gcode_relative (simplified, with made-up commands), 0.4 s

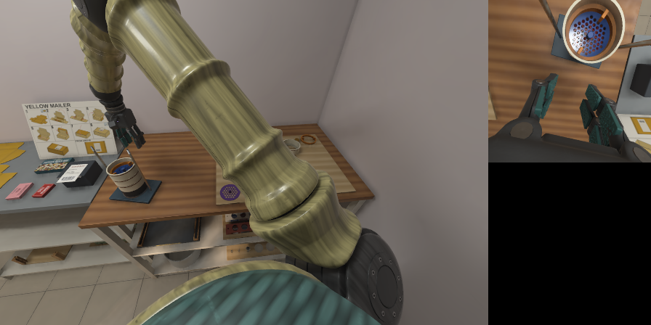R 901 -144 214, 0 1 -100, 78 63 0, 52. Base. Head -44 43. Camera 111 -58 677, 53 -51 -68, -69 -72 0

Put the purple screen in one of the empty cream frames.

G91 G1 X-63.1 Y-63.0 Z-9.5 A-0.2 B-0.2 C-3.9 S51.9
